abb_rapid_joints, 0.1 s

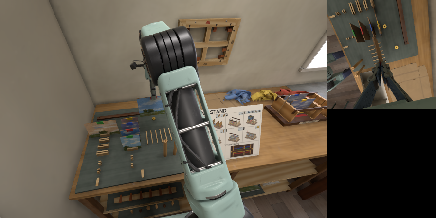R joints -20 39 -19 68 11 77 91, 604 86 301, -4 -3 -100, 100 2 -4, 3. Torso joints 453. Base. Camera 3 123 746, 74 -11 -67, -15 -99 0
MoveAbsJ [-19.8,38.6,-18.7,68.3,10.5,77.3,91.2], vmax, fine, tool0;
g_MoveTo 2.9;
Set_torso [452.6];
Set_base [0.0,0.0,0.0];

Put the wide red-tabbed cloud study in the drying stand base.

g_MoveTo 0.0;
Set_base [0.0,-16.9,0.1];
